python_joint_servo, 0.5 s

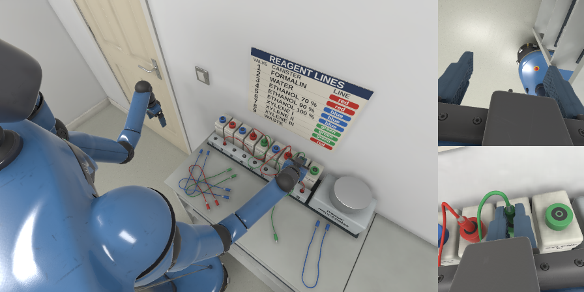R joints 13 14 83 19 -38 -22, 709 -319 187, 88 0 -47, 0 -100 0, 12. L joints 27 20 91 0 -111 -27, 500 427 161, 0 0 -100, 0 -100 0, 94. Torso joints 786. Base. Camera 109 -391 1065, 41 39 -82, 62 -78 -6
right.servo_j([0.235, 0.248, 1.454, 0.337, -0.661, -0.382])
right.gripper.move(0.012)
left.servo_j([0.467, 0.356, 1.588, 0.000, -1.944, -0.467])
left.gripper.move(0.094)
torso.move(0.786)
base.move(0.000, 0.000, 0.000)

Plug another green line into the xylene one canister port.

right.servo_j([0.235, 0.278, 1.326, 0.357, -0.611, -0.414])
right.gripper.move(0.000)
left.servo_j([0.458, 0.365, 1.570, -0.004, -1.939, -0.459])
